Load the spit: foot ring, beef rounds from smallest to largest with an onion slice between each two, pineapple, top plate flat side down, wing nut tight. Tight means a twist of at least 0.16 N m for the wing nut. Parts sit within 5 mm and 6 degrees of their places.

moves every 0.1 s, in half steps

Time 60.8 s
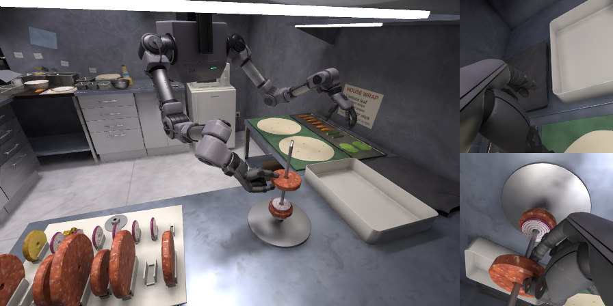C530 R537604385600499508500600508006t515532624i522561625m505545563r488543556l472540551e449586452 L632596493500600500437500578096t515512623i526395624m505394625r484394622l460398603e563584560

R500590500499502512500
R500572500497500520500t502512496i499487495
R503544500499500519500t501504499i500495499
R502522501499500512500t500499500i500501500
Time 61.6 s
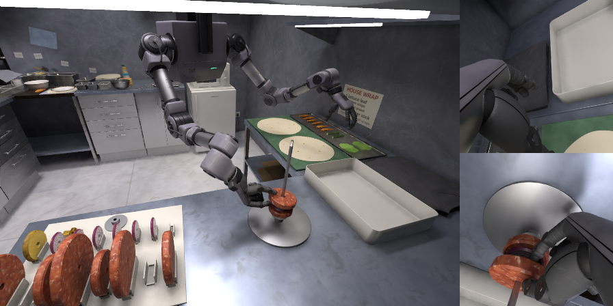C530 R537618385599511508488599506009t515530624i522564626m505545563r488543556l472540551e453585453 L632596493500600500437500578096t515512623i526395624m505394625r484394622l460398603e563584560

Rt500497500i500503499
Rt500497500
hold
hold
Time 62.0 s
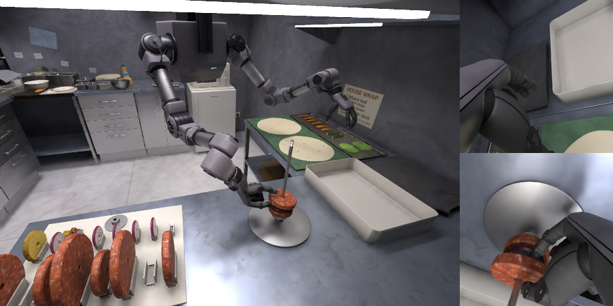C530 R537618385599511508488599507014t515527624i522568625m505545563r488543556l472540551e453585453 L633596493500600500437500578096t515512623i526395624m505394625r484394622l460398603e563584560

R493504500
R484508498i500499500
R471512499
R461510496i500498500
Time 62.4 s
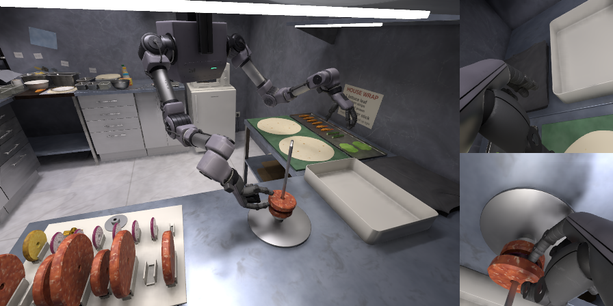C530 R533620385599511508488599506014t515527624i522568625m505545563r488543556l472540551e450586454 L633596493500600500437500578096t515512623i526395624m505394625r484394622l460398603e563584560

R444498496
R432484495499502504500t500501500i500501500m500499512r501497510l501498508
R426484495497506515500t500508498i499493498m500499511r500497509
R428490497491508526500t500509498i499492498m500500506r500498506l500499505
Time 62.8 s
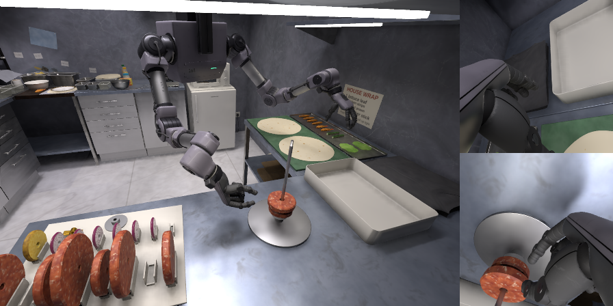C530 R519618384598519504481598505007t515531623i522564624m505543573r489540564l473538558e440591455 L632597493500600500437500578096t515512623i526395624m505394625r484394622l460398603e563584560

R432498497489510532500t500500501i500499501m500500503r500500503l500500502
R435500497488512536500t500501500i500499500m500500501r500500501
R435500497488512536500t502515495i499486495m500500499r500500499l500500499
R437500498488512536500t500499501i500500501m500500501r500500501l500500501
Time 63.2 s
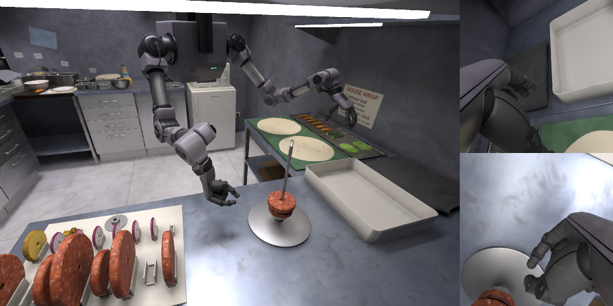C530 R504619383590543494457590499000t516540621i521554622m505544573r489540564l473538558e437594459 L633596493500600500437500578096t515512623i526395624m505394625r484394622l460398603e563584560

R435502497487514538500t500501500i500499500m500500499r500499500l500499500
R438502497487514538500t499490503i501509503m500500502r500500502l500500501
R437504498488512536500m500500501
R437502498488512536500
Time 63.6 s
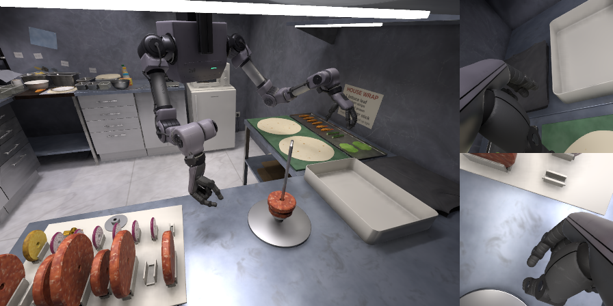C530 R490620382575563481435576497006t515532624i522562625m505543574r489540566l473538559e437596462 L633596493500600500437500578096t515512623i526395624m505394625r484394622l460398603e563584560

R437504498487512538500
R438504497487514538500
R440504498487514538500
R440504498487512538500
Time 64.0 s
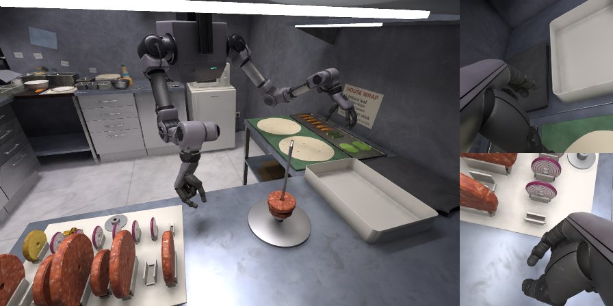C530 R476621381554578469417556498007t515531624i522563625m505543574r489540566l473538559e438597466 L633596493500600500437500578096t515512623i526395624m505394625r484394622l460398603e563584560

R437504498487512538500
R437506498487514538500
R437506498487514538500
R438506497487514538500
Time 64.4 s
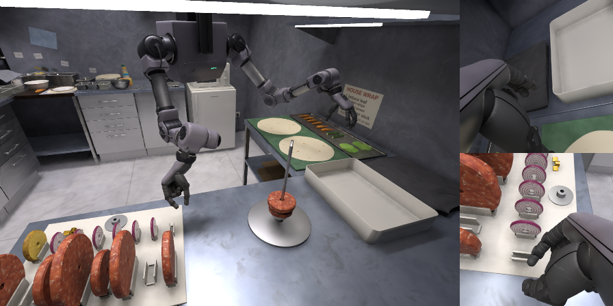C530 R462622380529586457406533502007t515531624i522563625m505543574r489540566l473538559e438598469 L633596493500600500437500578096t515512623i526395624m505394625r484394622l460398603e563584560

R438506497487512538500
R438508497487512538500
R437508498487514538500
R440506498487514535500
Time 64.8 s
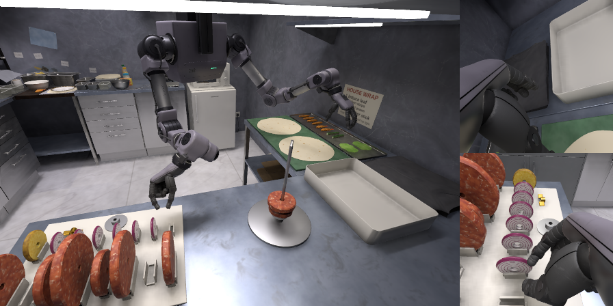C530 R447623379501586448401507509007t515531624i522563625m505543574r489540566l473538559e436600471 L632596493500600500437500578096t515512623i526395624m505394625r484394622l460398603e563584560

R452506497489510529500
R464506498492506521500
R480502497496504512500
hold
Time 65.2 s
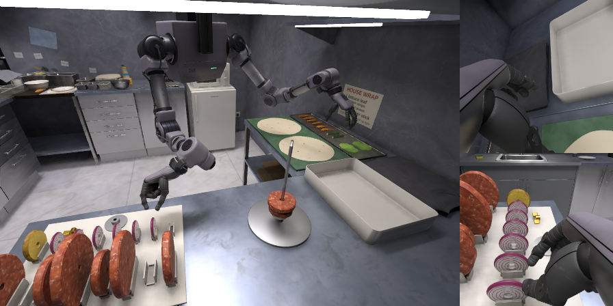C530 R440624379488582444401495513007t515531624i522563625m505543574r489540566l473538559e433600472 L632596493500600500437500578096t515512623i526395624m505394625r484394622l460398603e563584560

hold
hold
R503518492
R506536482
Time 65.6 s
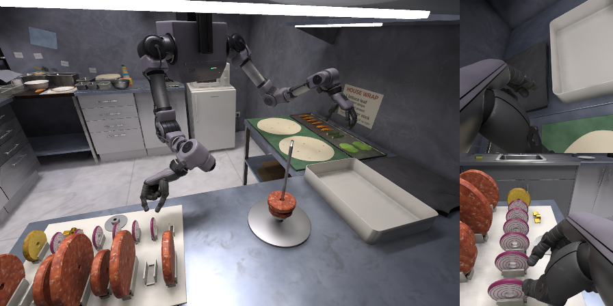C530 R441626377488582445401495514007t515531624i522563625m505543574r489540566l473538559e434600471 L632596493500600500437500578096t515512623i526395624m505394625r484394622l460398603e563584560

R506542475
R506540475t500502500i500499500
R505528484t500505500i500496500
R503514492
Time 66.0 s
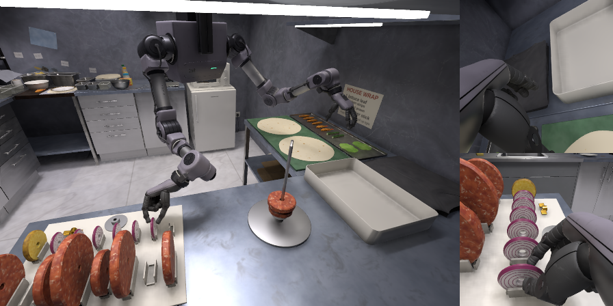C530 R442633373488582444401495514003t515534624i522561625m505543574r489540566l473538559e436599468 L633596493500600500437500578096t515512623i526395624m505394625r484394622l460398603e563584560

Rt500505500i500496500
R500502500t500504500i500495500
Rt500504500
Rt500504500i500495500
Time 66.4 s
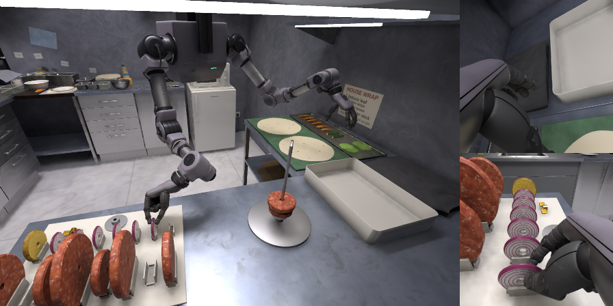C530 R442634373488582444401495514000t515537625i521557626m505543574r489540566l473538559e436598468 L632596493500600500437500578096t515512623i526395624m505394625r484394622l460398603e563584560

R500500500t501503499i500496499r500500499
Rt501508497i499491496m500500497r500500497l500500498
R500496500t502513494i499486493
R500484500t502514494m500500497r500500497l500500497
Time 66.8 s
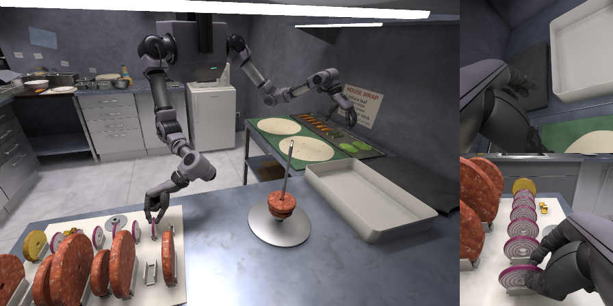C530 R442633373488582445401495513000t514538624i521555625m505543572r489540564l473538558e436598468 L633596493500600500437500578096t515512623i526395624m505394625r484394622l460398603e563584560

R499468502t502514495i499487495m500500497r500500497
R496442512m500500497r500500497l500500498
R495420524m500500497r500500497l500500498
R504412525498500493500
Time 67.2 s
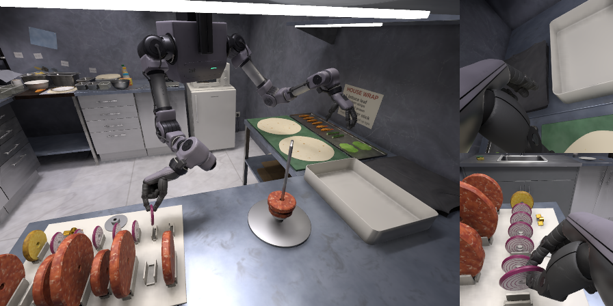C530 R441620376489582444401495513000t513539623i521555625m505544568r489540560l473538555e435599469 L632596493500600500437500578096t515512623i526395624m505394625r484394622l460398603e563584560

R518416513496500485500t504513496m500500497r500501497l500501498
R538426493496498475500
R552434476495498466500t505513496m500500497r500501498l500501498
R559442471494498464500
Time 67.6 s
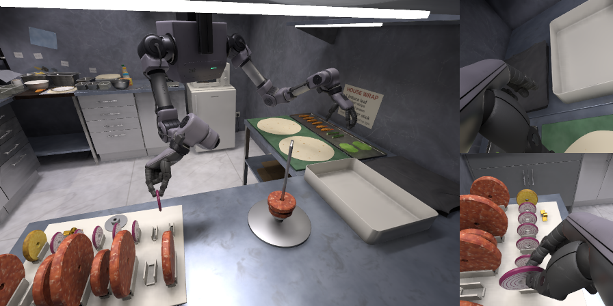C530 R450605374506581441402516512000t513539624i521555625m505544565r488541557l473539553e438597466 L633596493500600500437500578096t515512623i526395624m505394625r484394622l460398603e563584560

R561442471493496462500m500501498r500501498l500501498
R563444472496494462500
R563446472497494463500
R563448475497492463500
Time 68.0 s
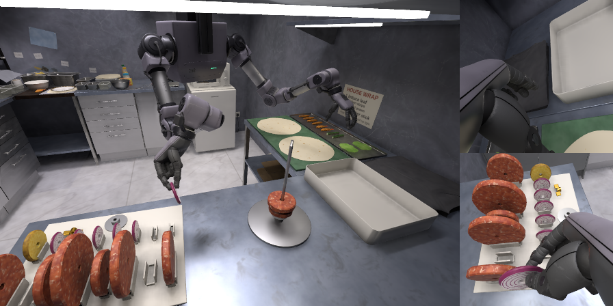C530 R465593368529574439409542508000t514539624i521555625m505545564r488542556l472540551e444592458 L633596493500600500437500578096t515512623i526395624m505394625r484394622l460398603e563584560

R564450477498490462500
R563450482501488461500
R565448483503488462500
R565452486505486466500
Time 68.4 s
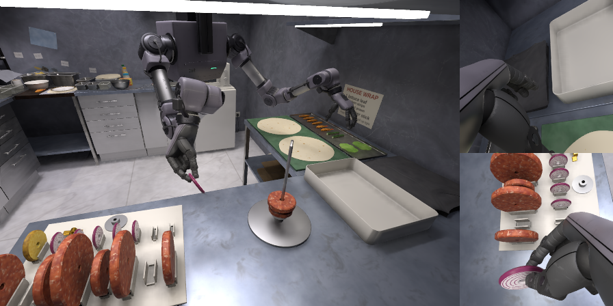C530 R479582364553563443424565501000t514539624i521555625m505545564r488542556l472540551e448586452 L632596493500600500437500578096t515512623i526395624m505394625r484394622l460398603e563584560

R567454490505484466500
R566456494508482466500
R566460501510482466500
R567462507514480468500
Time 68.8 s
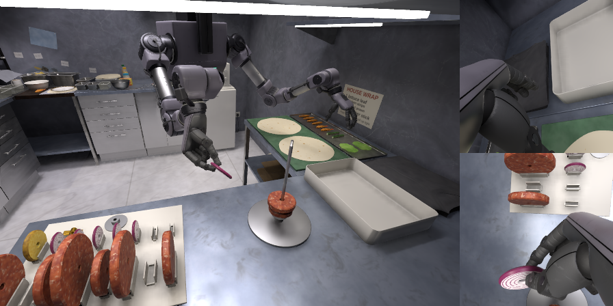C530 R494573364573551454441581498000t514539624i521555625m505545564r488542556l472540551e451580446 L632596493500600500437500578096t515512623i526395624m505394625r484394622l460398603e563584560

R566466511515480469500
R567470514517480470500
R566474519519478471500
R564478525521478475500t505514495m500501499r500501500
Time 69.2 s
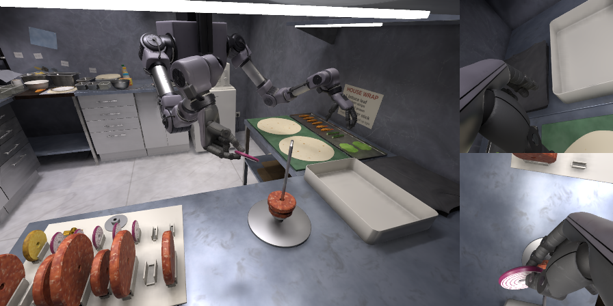C530 R509566368588539472459591501000t514539624i521555625m505545564r488542556l472540551e452575442 L633596493500600500437500578096t515512623i526395624m505394625r484394622l460398603e563584560

R563478529522478477500
R562482533523480475500
R563486536525480476500
R563490539527480477500
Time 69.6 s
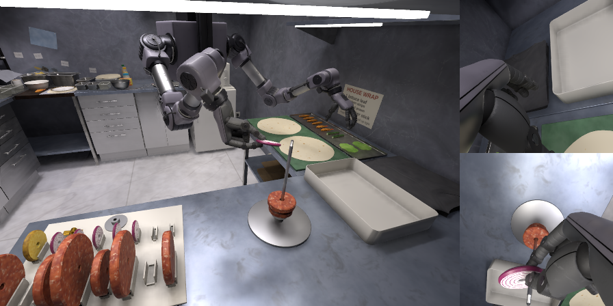C530 R523562376596527491474596512000t514539624i521555625m505546563r488543556l472540551e455571439 L632597493500600500437500578096t515512623i526395624m505394625r484394622l460398603e563584560

R562490541527480480500
R562494541526482482500
R561500535521484485500
R554506525512490491500
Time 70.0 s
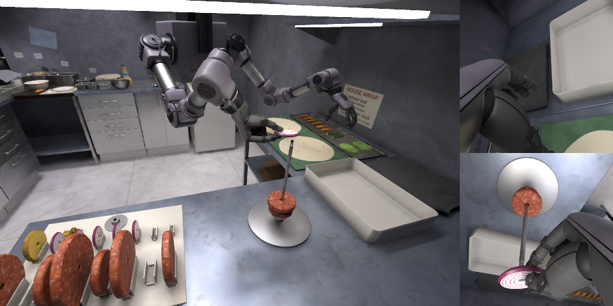C530 R536560384599515506483595526000t514539624i521555625m505546563r488543556l472540551e458568439 L632596493500600500437500578096t515512623i526395624m505394625r484394622l460398603e563584560

R544510515
R522508507
hold
R500500500
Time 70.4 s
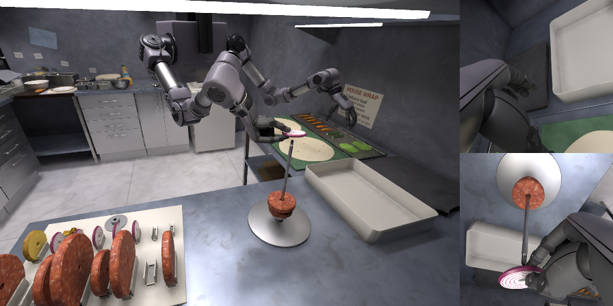C530 R540561386599515507484595526000t514539624i521555625m505546563r488543556l472540551e462567441 L632596493500600500437500578096t515512623i526395624m505394625r484394622l460398603e563584560

hold
R500502500503500500500
R498506499507500500500
R498510499514500501500
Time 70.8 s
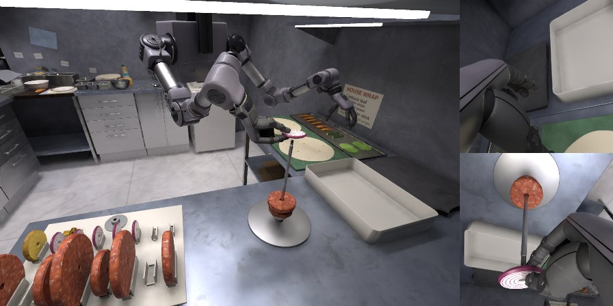C530 R540562386599515508484594529000t514539624i521555625m505546563r488543556l472540551e462567440 L632596493500600500437500578096t515512623i526395624m505394625r484394622l460398603e563584560

R498520499519500501500
R498530499522500501500
R498542499516500502500
R500556500
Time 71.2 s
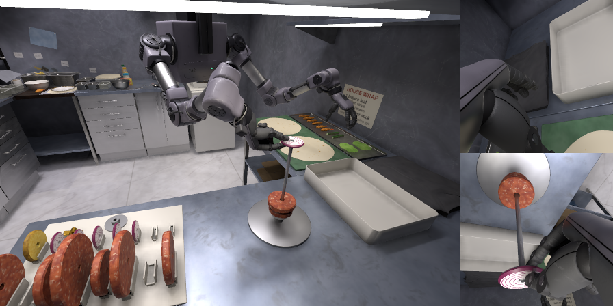C530 R540569385598514510483590541000t514539624i521555625m505546563r488543556l472540551e460566439 L632596493500600500437500578096t515512623i526395624m505394625r484394622l460398603e563584560

R499576502t506514495
R499592502
R499604502
R500604500
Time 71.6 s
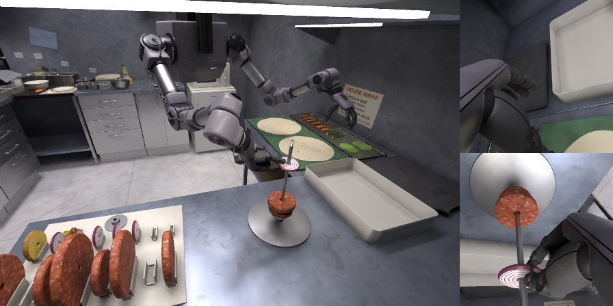C530 R540589386598514510483590541000t516539624i521555625m505546563r488543556l472540551e458572442 L632596493500600500437500578096t515512623i526395624m505394625r484394622l460398603e563584560

R500602500
R500600500499500504500
R500582500499500512500
R503562500497502520500
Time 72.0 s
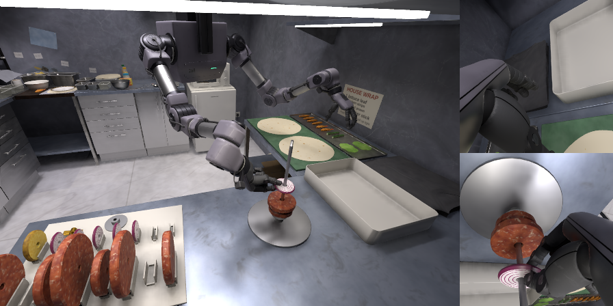C530 R540608386598519510478589541000t516539624i521555625m505546563r488543556l472540551e458573444 L632596493500600500437500578096t515512623i526395624m505394625r484394622l460398603e563584560

R504542498496502529500
R503528500498500533500t502511497i499490496
R502514501498500526500t501504499i500496499
R502508501498500516500t500499500i500501500
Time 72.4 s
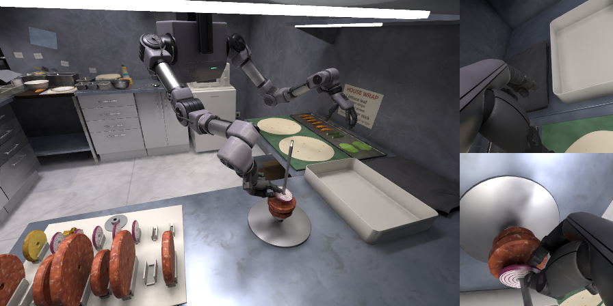C530 R540614385592538509462584539000t515538625i521556626m505546563r488543556l472540551e465568443 L633596493500600500437500578096t515512623i526395624m505394625r484394622l460398603e563584560

hold
Ri500501500
Rt501499500
Rt500497500i500503500
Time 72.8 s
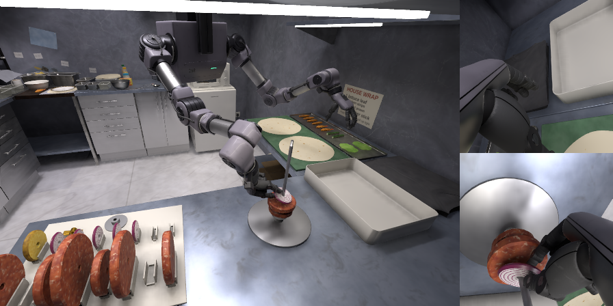C530 R540614386592539509460583539000t516537624i521558626m505546563r488543556l472540551e466567443 L632596493500600500437500578096t515512623i526395624m505394625r484394622l460398603e563584560

Rt500496499i500504499
Rt500496499
Rt500496500i500501500
hold
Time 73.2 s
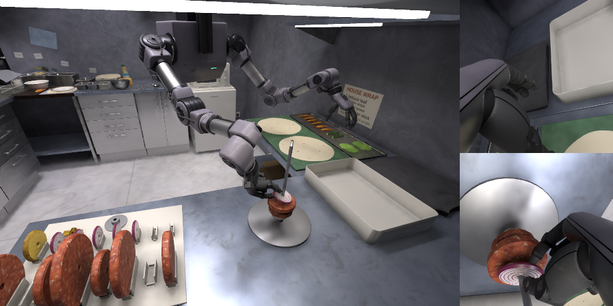C530 R540614386592539509460583539005t516533624i522561625m505546563r488543556l472540551e466567444 L632596493500600500437500578096t515512623i526395624m505394625r484394622l460398603e563584560

R496500499
R490502497
R477506498t500500501
R465510497t500501500
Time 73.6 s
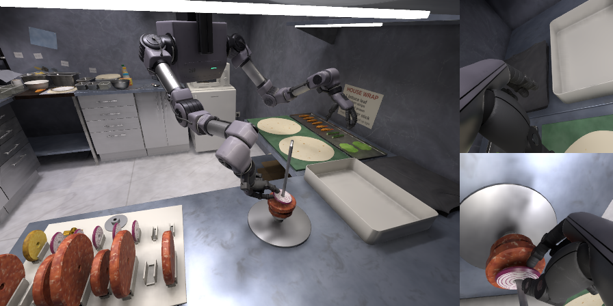C530 R537615385591539509460583539006t516532624i522561626m505546563r488543556l472540551e464569444 L633596493500600500437500578096t515512623i526395624m505394625r484394622l460398603e563584560

R451504496499500502500t500502500
R437490491t500501500
R421480482492498507500t500498500i500503500m500499505r500498504l500499504
R410472471484494515500t499499500i500501500m500498507r500497506l501498505
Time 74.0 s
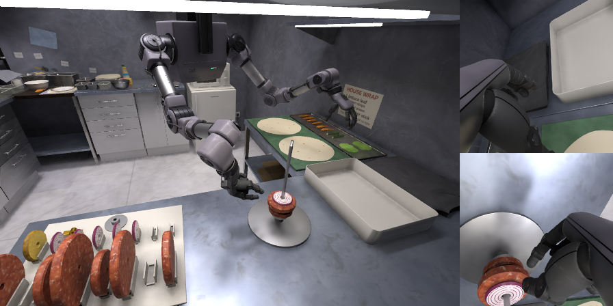C530 R522613383590543508457583535006t516532624i522562625m505545565r488542558l473539553e456576444 L632597493500600500437500578096t515512623i526395624m505394625r484394622l460398603e563584560

R406470466477492521500t499496500i500504500m500498507r500498507l501498506
R402470460475490524500t499499500i500501500m500500506r500499506l500499504
R401474459474490525500t500496500i500503500m500500505l500500503
R402476460474492525500t500499500i500501500r500500503
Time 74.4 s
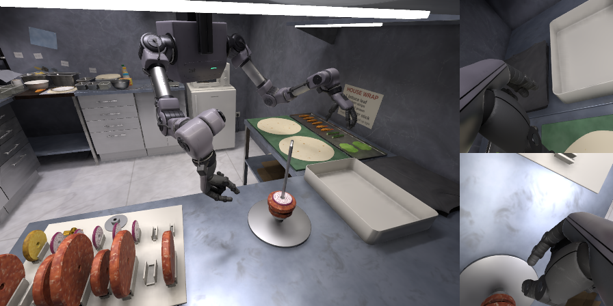C530 R501607374581559504441579517010t515529624i522564625m505544573r489540565l473538559e447578442 L633596493500600500437500578096t515512623i526395624m505394625r484394622l460398603e563584560

R404478462474494525500t500496500i500503500l500500501
R406480463474496528500i500503500r500500501
R403482463474496528500
R404484464474496528500
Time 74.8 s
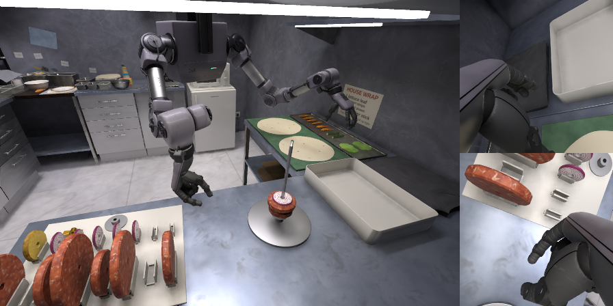C530 R481604367568573494427568501014t515526624i522567625m505543574r489540566l473537559e440580441 L633596493500600500437500578096t515512623i526395624m505394625r484394622l460398603e563584560

R403488463476496529500
R403492463477498531500
R404494462479498532500
R403498463479498532500
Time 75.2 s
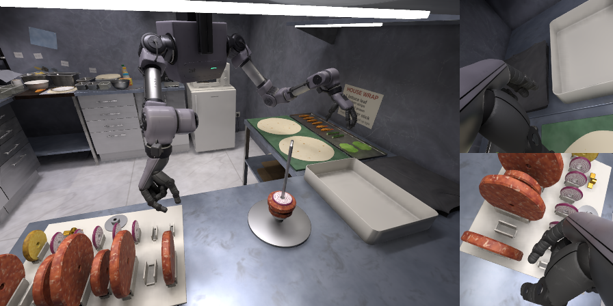C530 R460603358551585483414550490014t515526624i522567625m505543574r489540566l473537559e431582440 L632596493500600500437500578096t515512623i526395624m505394625r484394622l460398603e563584560

R403500463479498532500
R401502462480498535500
R401504462481496533500
R400506461481494533500
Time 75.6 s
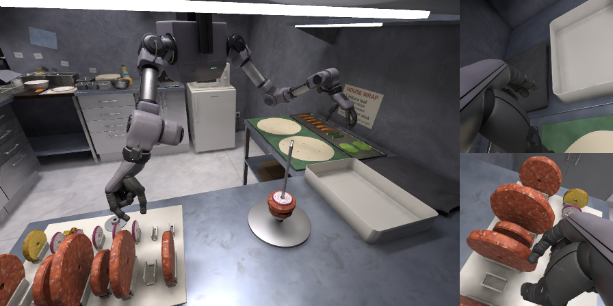C530 R438603350531591472405526482014t515526624i522567625m505543574r489540566l473537559e422583440 L633596493500600500437500578096t515512623i526395624m505394625r484394622l460398603e563584560

R401510462479494532500
R408514462480494530500
R437522468485496524500
R469530475
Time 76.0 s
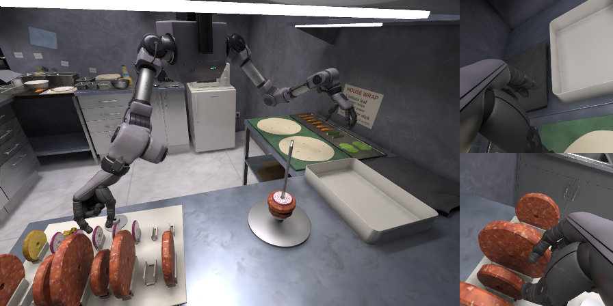C530 R421607342514592462403505476014t515526624i522567625m505543574r489540566l473537559e413584442 L632597493500600500437500578096t515512623i526395624m505394625r484394622l460398603e563584560

R493528485
R502514494497500500500
R500504500
hold
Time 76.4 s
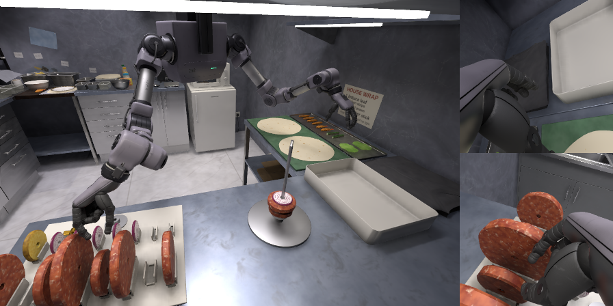C530 R421609341514591461403505476014t515526624i522567625m505543574r489540566l473537559e413584442 L633596493500600500437500578096t515512623i526395624m505394625r484394622l460398603e563584560

hold
R501508496
R502522491
R502534487501500498500
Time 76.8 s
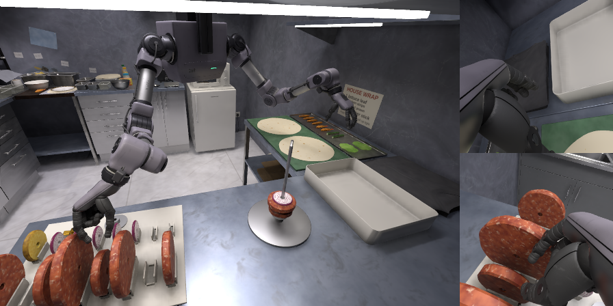C530 R421612340514591461403505476014t515526624i522567625m505543574r489540566l473537559e414584442 L632596493500600500437500578096t515512623i526395624m505394625r484394622l460398603e563584560

R503538485
R503538485
R503536485
R503532485
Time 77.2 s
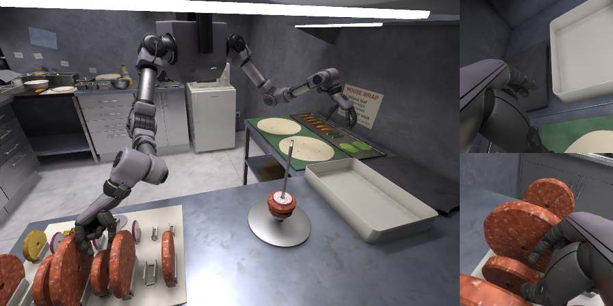C530 R422620337515591462403505476014t515526624i522567625m505543574r489540566l473537559e418583441 L633596493500600500437500578096t515512623i526395624m505394625r484394622l460398603e563584560

R504528488t500501500
R502520491t500505500i500497500
R501512496t500506500i499496500
Ri499496500
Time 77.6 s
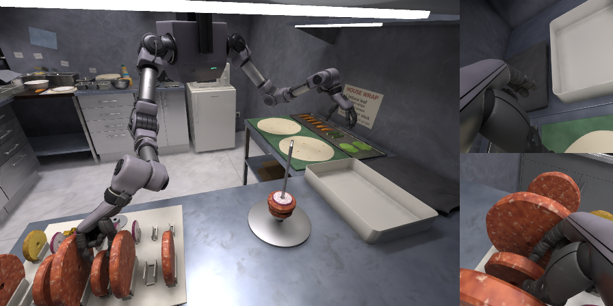C530 R422624335514591462403505476008t515530624i522564626m505543574r489540566l473537559e420582440 L632596493500600500437500578096t515512623i526395624m505394625r484394622l460398603e563584560

R500502500t500504500i499495500
Rt500501500i500498500
Rt501507498i499493498m500500499r500500499l500500499
Rt502514495i499487495m500500497r500500497l500500497
Rt502517494i499484494
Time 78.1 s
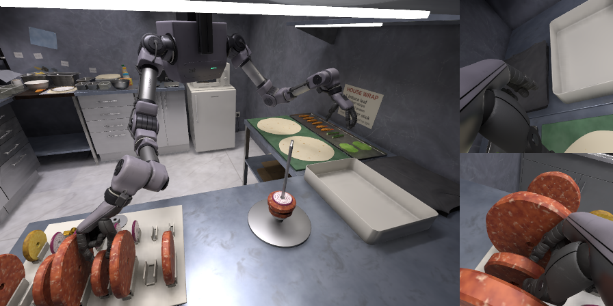C530 R422624335514591462403505476006t515532624i522562625m505543573r489540565l473538558e420582440 L633596493500600500437500578096t515512623i526395624m505394625r484394622l460398603e563584560

R501498498m500500497r500500497
R501490498t502517495i499484494m500500497r500500497l500500498
R500478500m500500497l500500498
R499450504m500500497r500500497l500500498
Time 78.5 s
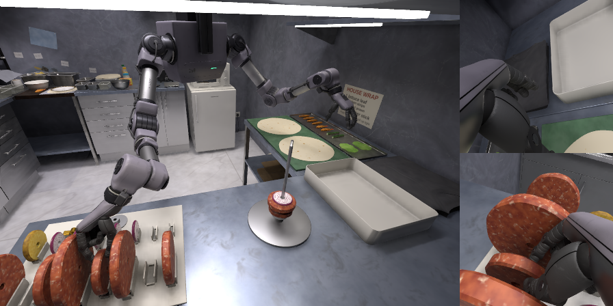C530 R422622335515591462403506476005t514533624i522562625m505544569r489540561l473538555e420582439 L633596493500600500437500578096t515512623i526395624m505394625r484394622l460398603e563584560

R497422508m500500497l500501498
R496398512m500500497r500501497l500501498
R495392516
R496388519t505515495i499483494m500500497r500501498l500501498
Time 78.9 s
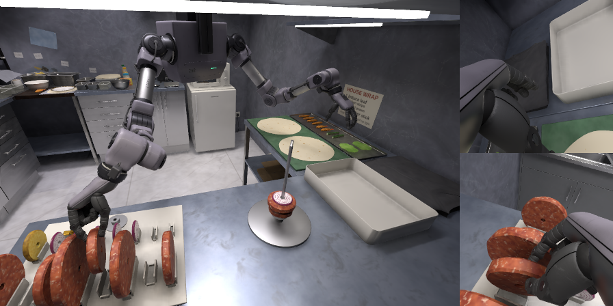C530 R422604338514591461403505476004t512534624i522562625m505544565r488541558l473538553e416581438 L633596493500600500437500578096t515512623i526395624m505394625r484394622l460398603e563584560

R494386518
R502392514500500497500m500501498r500501498
R514402511502498491500
R538418506503498482500
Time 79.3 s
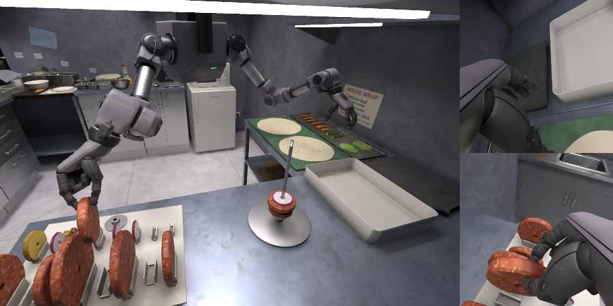C530 R422582341517591461403508476005t513533624i522562625m505544563r488542556l472539551e414576434 L632596493500600500437500578096t515512623i526395624m505394625r484394622l460398603e563584560

R562432496503496472500
R579446491502494467500
R584454490503494462500
R585460493504494461500t506516495r500501500l500501499
